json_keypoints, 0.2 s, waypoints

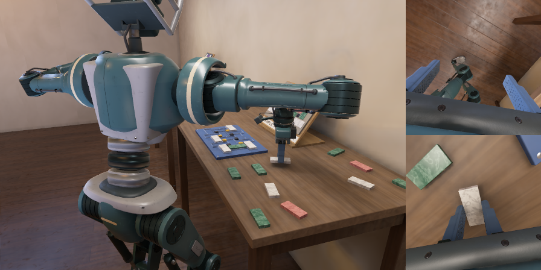R 327 -358 34, 0 0 -100, 95 31 0, 29. L 293 411 152, 0 0 -100, 86 -50 0, 110. Base. Camera -614 -585 485, 81 47 -36, 49 -87 -3
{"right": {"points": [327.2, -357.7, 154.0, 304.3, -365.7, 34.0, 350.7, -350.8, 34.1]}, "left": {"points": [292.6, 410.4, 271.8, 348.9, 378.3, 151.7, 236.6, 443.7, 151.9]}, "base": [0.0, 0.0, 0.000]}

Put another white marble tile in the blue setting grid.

{"right": {"points": [345.0, -322.1, 169.0, 335.6, -326.5, 49.0, 354.9, -318.8, 49.0]}, "left": {"points": [292.9, 410.9, 271.4, 349.2, 378.7, 151.3, 236.8, 444.1, 151.5]}, "base": [-0.1, 0.1, 0.000]}
